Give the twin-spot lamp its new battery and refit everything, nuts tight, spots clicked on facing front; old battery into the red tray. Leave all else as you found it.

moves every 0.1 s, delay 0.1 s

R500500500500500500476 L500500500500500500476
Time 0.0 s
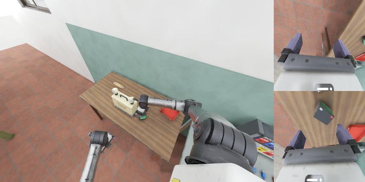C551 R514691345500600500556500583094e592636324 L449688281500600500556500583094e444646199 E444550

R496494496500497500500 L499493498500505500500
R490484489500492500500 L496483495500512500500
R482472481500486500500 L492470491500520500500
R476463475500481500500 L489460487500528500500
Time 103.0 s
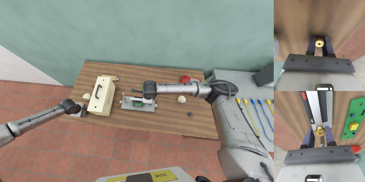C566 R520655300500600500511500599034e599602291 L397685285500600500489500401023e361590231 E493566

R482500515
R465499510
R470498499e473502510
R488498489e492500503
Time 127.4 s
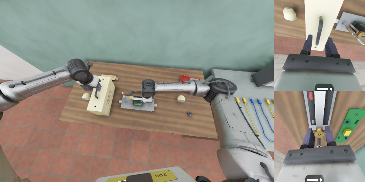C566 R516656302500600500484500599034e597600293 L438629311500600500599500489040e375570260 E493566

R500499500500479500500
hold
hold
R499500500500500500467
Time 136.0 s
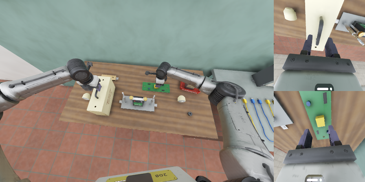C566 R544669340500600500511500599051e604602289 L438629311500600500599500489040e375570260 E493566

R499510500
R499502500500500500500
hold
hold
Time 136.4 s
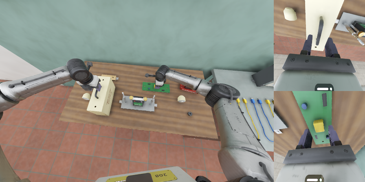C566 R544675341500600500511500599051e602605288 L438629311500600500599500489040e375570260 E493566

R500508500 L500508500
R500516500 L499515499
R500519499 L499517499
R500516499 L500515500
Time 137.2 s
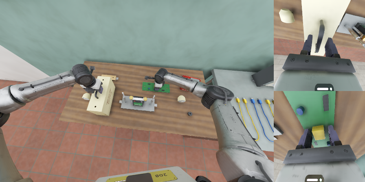C566 R544684341500600500511500599051e599609288 L438638311500600500599500489040e376574260 E493566

hold
R501500500500500500460 L501500500500500500460
R501500500500500500460
R500500500500500500460 L500500500
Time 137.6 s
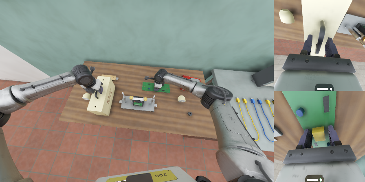C566 R544684341500600500511500599051e599610287 L438638311500600500599500489040e376574260 E493566

hold
R500500500500500500460
R500500500500500500461
hold
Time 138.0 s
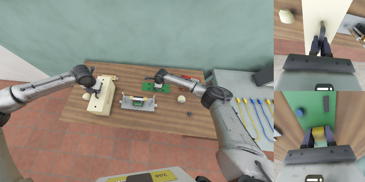C566 R544684341500600500511500599030e599610287 L438638311500600500599500489012e376574260 E493566

hold
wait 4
R500485500
R499469499
R497452498e513476505
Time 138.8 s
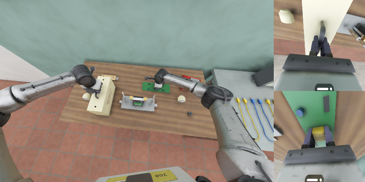C566 R544683340500600500511500599030e600609288 L438638311500600500599500489011e376574260 E493566

R493442494
R488439489
R482441484
R476445478
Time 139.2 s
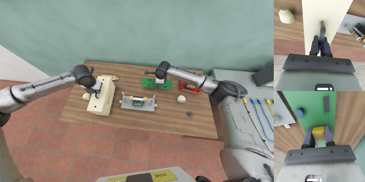C566 R541660338500600500511500599030e605599289 L438638311500600500599500489011e376574260 E493566

R471448474
R467453470e489482511
R463458467e483483513
R460462464
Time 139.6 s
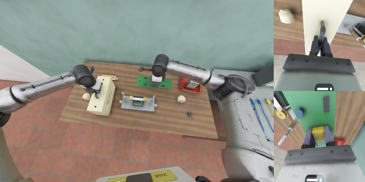C566 R530638327500600501511499599030e604591293 L438638311500600500599500489011e376574260 E493566

R459466463
R459472463
R461481464
R470497473
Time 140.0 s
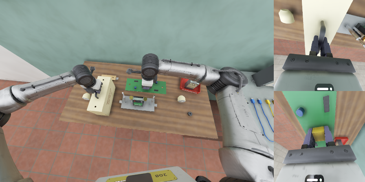C566 R513624312500600500511500599030e593587298 L438638311500600500599500489011e376574260 E493566

R481512483
R491519492
R497517497
R500511500
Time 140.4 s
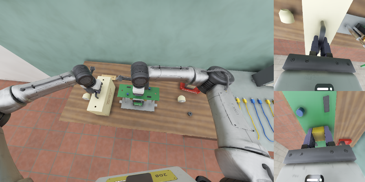C566 R504626303500600500511500599030e585589300 L438638311500600500599500489011e376574260 E493566

hold
hold
hold
R500501500
R501504500
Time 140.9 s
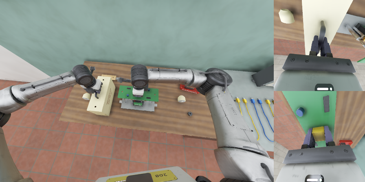C566 R504629303500600500511500599030e585591300 L438638311500600500599500489011e376574260 E493566

R501506500
R500506500
R500507500
R500507500
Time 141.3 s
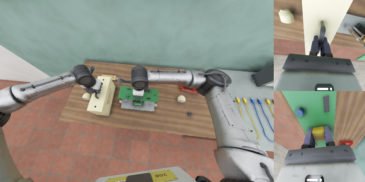C566 R504632303500600500511500599030e585592299 L438638311500600500599500489011e376574260 E493566

hold
hold
hold
R500512500
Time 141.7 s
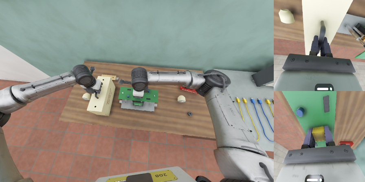C566 R504634303500600500511500599030e585593299 L438638311500600500599500489011e376574260 E493566

R500524500
R500531500
R500529500 L500497500
R500523500 L500486500e499489500
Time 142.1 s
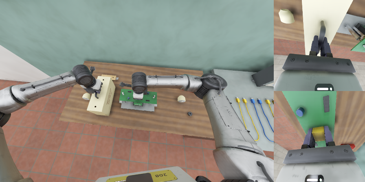C566 R504644303500600500511500599030e585598298 L438638311500600500599500489011e376574260 E493566

R500515500500500500515e499503499 L500470501
R500507501e499498500 L500453502500501500500
R500499501e500497500 L501441502501504500500
R500486500 L502438500501509500500
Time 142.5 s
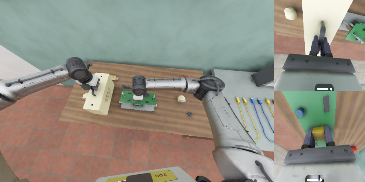C566 R504650303500600500511500599030e585601297 L438624311500600499599500488011e375568260 E493566

R500470500500500500517 L504437500501515500500
R500454501 L506438500500522500500
R500444501 L510438500500527500500
R505445499 L517440499501528500500
